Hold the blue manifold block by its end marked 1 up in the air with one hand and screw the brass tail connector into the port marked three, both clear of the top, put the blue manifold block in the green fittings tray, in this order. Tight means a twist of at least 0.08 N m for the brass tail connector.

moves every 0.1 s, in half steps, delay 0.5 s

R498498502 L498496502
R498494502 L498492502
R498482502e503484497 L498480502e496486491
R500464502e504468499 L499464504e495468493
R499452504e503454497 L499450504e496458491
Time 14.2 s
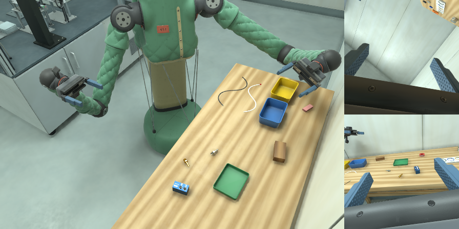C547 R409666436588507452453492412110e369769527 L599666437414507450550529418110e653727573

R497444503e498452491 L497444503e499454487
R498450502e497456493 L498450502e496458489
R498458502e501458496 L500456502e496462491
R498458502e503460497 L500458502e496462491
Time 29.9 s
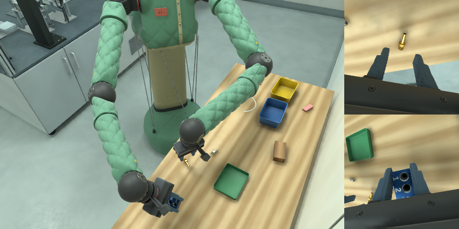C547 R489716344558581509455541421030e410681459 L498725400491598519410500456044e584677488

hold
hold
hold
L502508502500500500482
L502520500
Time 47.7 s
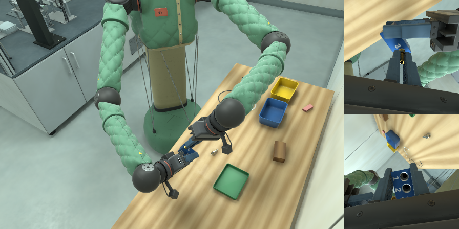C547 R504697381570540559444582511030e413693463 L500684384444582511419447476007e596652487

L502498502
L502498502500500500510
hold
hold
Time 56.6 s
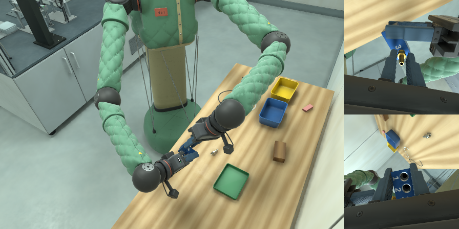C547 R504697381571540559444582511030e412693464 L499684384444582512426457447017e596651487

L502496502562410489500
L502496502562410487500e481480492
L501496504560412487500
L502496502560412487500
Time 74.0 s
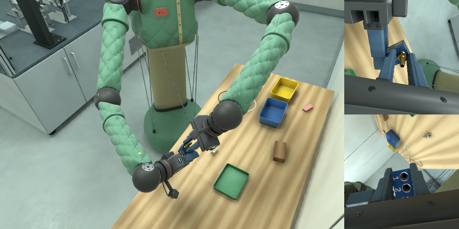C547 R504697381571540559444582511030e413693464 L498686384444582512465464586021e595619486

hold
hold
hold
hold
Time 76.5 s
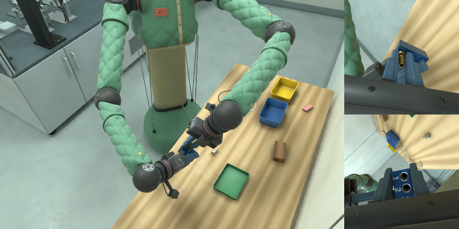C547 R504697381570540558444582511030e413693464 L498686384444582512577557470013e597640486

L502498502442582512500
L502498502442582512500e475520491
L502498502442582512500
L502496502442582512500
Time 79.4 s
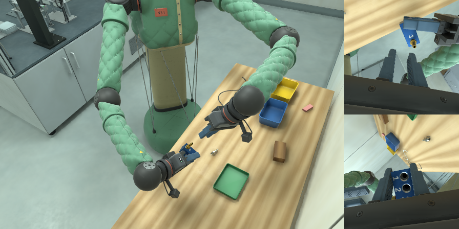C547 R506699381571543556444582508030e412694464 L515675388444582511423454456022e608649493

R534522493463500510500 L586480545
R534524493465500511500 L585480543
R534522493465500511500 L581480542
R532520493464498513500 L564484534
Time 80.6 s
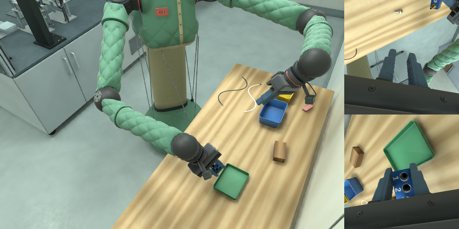C547 R528715375557582506429553453030e412694464 L565665413444582511423453456022e644647522

R524512493476496517500e546494498
R519510498482496515500
R511504498488498510500
R504500499493500505500
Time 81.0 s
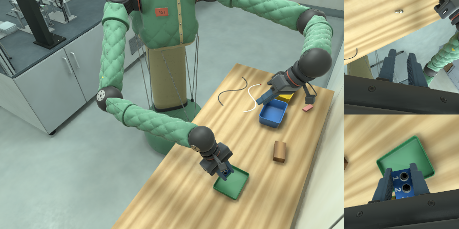C547 R537721373544588484426527439030e415691462 L566665413444582511423454456022e644647522

hold
hold
R497496503500500500500
hold
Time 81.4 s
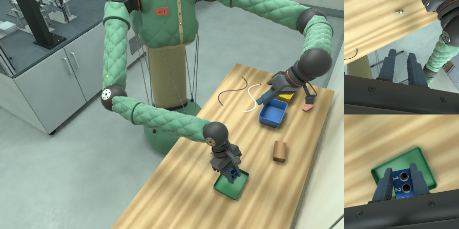C547 R542724371534589470425506434030e421689461 L566665413444582511423454456022e644647522

hold
hold
R496494501 L494496501
hold
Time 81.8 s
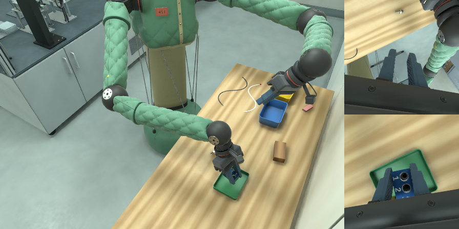C547 R543725371531589466426501433030e422689461 L566665413444582511423454456022e644647522

hold
R498496502
hold
R498498502
R498506502
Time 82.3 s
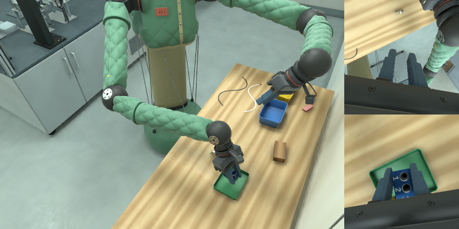C547 R543725371531589466425501433030e422689461 L565665413444582511423454456022e644647521

R500516502
R502530500498500500500
R500538500
R500536502
R500524502
R497512503
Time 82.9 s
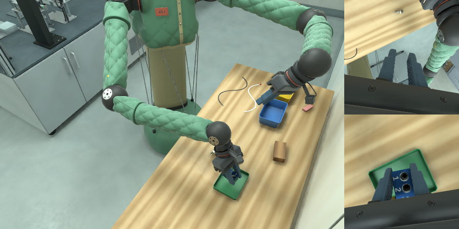C547 R543726371531589466426501433030e422689461 L565665413444582511423454456022e643647521

R497504503
hold
R498498502
hold
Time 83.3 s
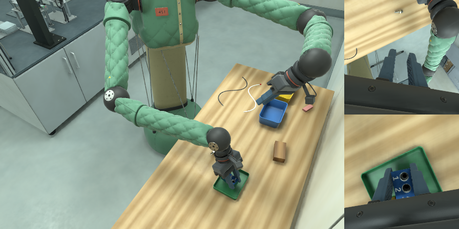C547 R543734370531589466425500433030e423693463 L565665413444582511423454456022e643647521

hold
R498498502500500500510
hold
hold
hold
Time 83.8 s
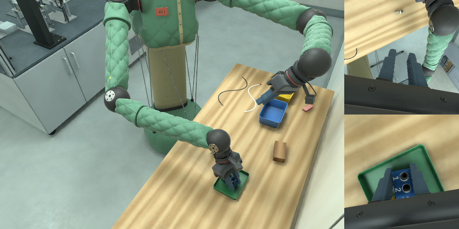C547 R544737370531588465426500433030e423694463 L565665413444582511423454456022e643647521

hold
hold
R497492503
R495486505
R492472507
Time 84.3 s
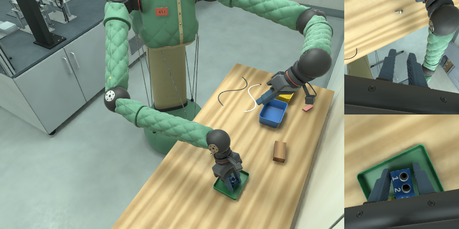C547 R543737370531588465426500433040e423694463 L565665413444582511423454456022e643647521

R492456508
R492440510
R490426510
R490420510
R492422508
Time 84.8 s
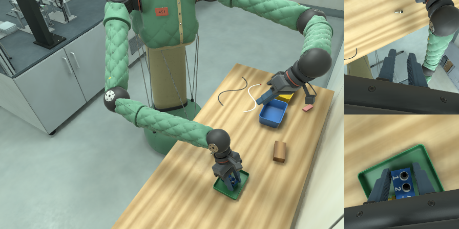C547 R543736371531589465426500433040e422693463 L565665413444582511423454456022e643647521

R494432507
R497454505
R497474503
R498488502
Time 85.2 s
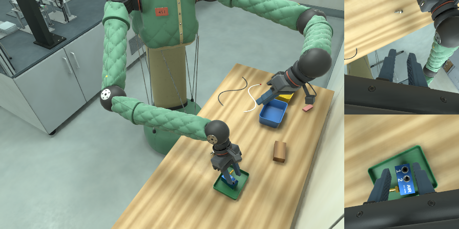C547 R542724372531588465425500433040e419689461 L565665413444582511423454456022e643647521

hold
hold
hold
hold
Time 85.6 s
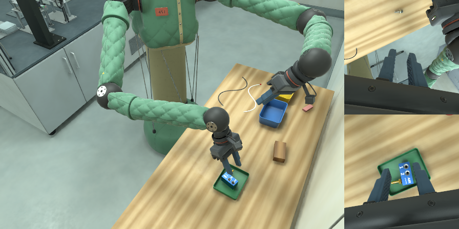C547 R541711374531588465426500433040e417683459 L565665413444582511423454456022e643647521

hold
hold
hold
hold
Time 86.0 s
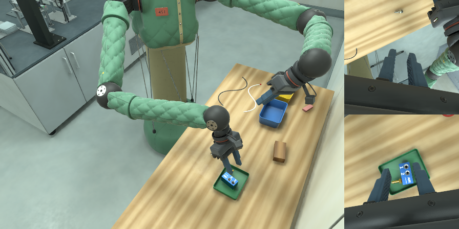C547 R541709374531589465426500433040e417683459 L565665413444582511423454456022e643647521

hold
hold
hold
hold
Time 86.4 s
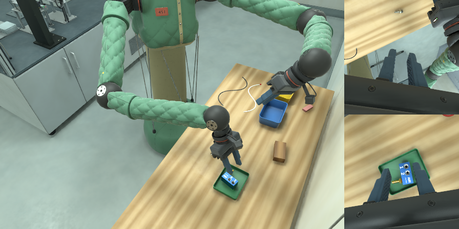C547 R541709374531589465426500433040e417683459 L565665413444582511423454456022e643647521

hold
hold
hold
hold
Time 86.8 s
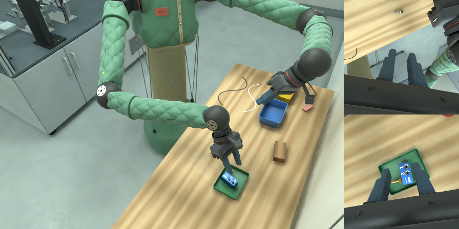C547 R541709374531589465426500433040e417683459 L565665413444582511423454456022e643647521

done
